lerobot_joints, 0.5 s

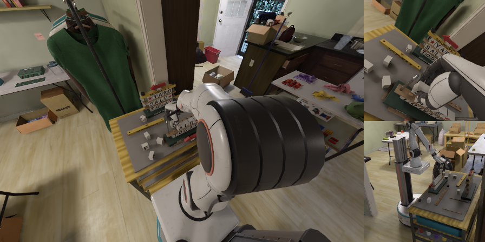R joints 24 -11 139 32 25 -62, 484 -112 201, 0 -2 -100, 100 0 0, 21, tips 21 43 176, 34 86 178, 9 86 178, -15 60 79, -31 59 72. Torso joints 540. Base. Head -32 49. Camera 7 115 804, 56 -35 -75, -52 -85 0
{"j1.pos": 23.9, "j2.pos": -10.9, "j3.pos": 138.9, "j4.pos": 31.8, "j5.pos": 25.1, "j6.pos": -62.4, "grip.pos": 16, "thumb_x.pos": 21.3, "thumb_y.pos": 43.4, "thumb_z.pos": 175.8, "index_x.pos": 34.0, "index_y.pos": 85.8, "index_z.pos": 178.1, "middle_x.pos": 9.3, "middle_y.pos": 86.0, "middle_z.pos": 177.5, "ring_x.pos": -14.7, "ring_y.pos": 60.5, "ring_z.pos": 79.3, "little_x.pos": -31.1, "little_y.pos": 59.2, "little_z.pos": 72.4, "t1.pos": 539.6, "forward.pos": 0.0, "left.pos": 0.0, "turn_left.pos": 0.0, "pan.pos": -31.6, "tilt.pos": 48.6}

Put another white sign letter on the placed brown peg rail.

{"j1.pos": 25.2, "j2.pos": -6.3, "j3.pos": 141.9, "j4.pos": 52.6, "j5.pos": 20.6, "j6.pos": -81.4, "grip.pos": 5, "thumb_x.pos": 23.4, "thumb_y.pos": 67.3, "thumb_z.pos": 168.1, "index_x.pos": 32.0, "index_y.pos": 74.1, "index_z.pos": 174.4, "middle_x.pos": 8.7, "middle_y.pos": 74.2, "middle_z.pos": 172.9, "ring_x.pos": -14.7, "ring_y.pos": 60.7, "ring_z.pos": 79.0, "little_x.pos": -30.1, "little_y.pos": 58.9, "little_z.pos": 73.2, "t1.pos": 539.6, "forward.pos": -0.1, "left.pos": 0.0, "turn_left.pos": 0.0, "pan.pos": -31.5, "tilt.pos": 48.6}
